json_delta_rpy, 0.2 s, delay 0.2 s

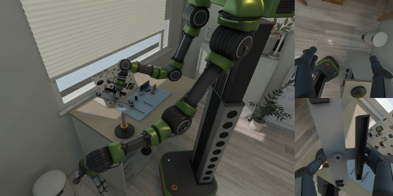R 594 -139 1072, 35 -19 -92, 2 -98 21, 81, tips 0 -50 145, 12 48 146, -12 48 146. L 671 437 1020, 9 3 -100, 79 -61 6, 126, tips 0 75 145, 12 -74 147, -12 -74 147. Base. Camera 465 862 1803, -7 -79 -60, -100 9 1

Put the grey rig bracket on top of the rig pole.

{"right": {"position": {"x": -11.1, "y": 14.8, "z": -9.2}, "rotation": {"roll": 3.2, "pitch": 5.0, "yaw": -5.3}, "grip": 0.52}}
